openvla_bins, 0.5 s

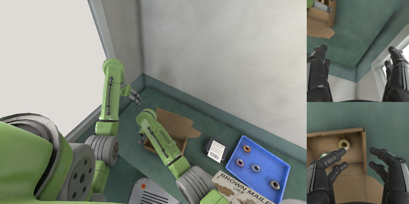R -22 212 789, 3 54 84, -88 -38 27, 50, tips 19 -33 147, 18 33 147, -18 34 146, -18 -33 147. L -154 -12 728, 3 48 88, -99 -11 9, 126, tips 19 74 147, 18 -74 147, -18 -74 147, -18 74 147. Base. Camera 1666, 1 -59 -81

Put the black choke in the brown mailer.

134 129 126 128 127 129 102 128 128 128 128 128 128 128 128 128 128 128 128 134 129 125 128 127 129 255 128 128 128 128 128 128 128 128 128 128 128 128 128 125 128
